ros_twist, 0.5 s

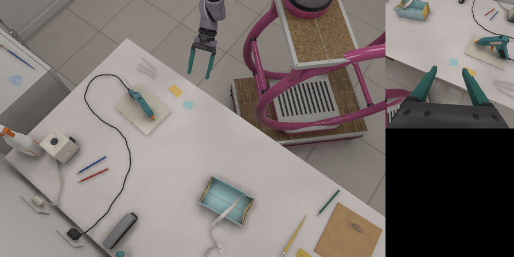R 668 109 138, 28 61 -75, 89 -45 -3, 64. Camera 759 715 1168, -4 -34 -94, -99 12 0

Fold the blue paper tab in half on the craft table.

twist: {linear: {x: 0.045, y: 0.075, z: -0.106}, angular: {x: -0.27, y: 0.08, z: -0.11}}
gripper: {position: 0.064}
